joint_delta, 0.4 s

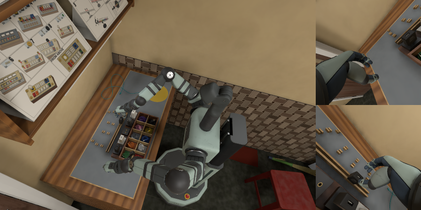R joints 126 10 47 94 49 5 -2, 582 -76 109, 1 1 -100, 100 -8 1, 32, tips 13 17 104, 20 62 106, 5 62 105, -8 34 56. L joints 161 31 6 120 21 0 -24, 501 291 160, 1 0 -100, -100 0 -1, 32, tips 13 -17 104, 20 -62 105, 5 -62 106, -8 -34 55. Torso joints 638. Base. Camera 292 559 1224, 4 -59 -81, -97 -21 10

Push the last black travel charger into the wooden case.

R461496481503478541506499t500500500i500501500m500500500r500500500 Lt500500500i500500500m500499499r500500500 B500500500
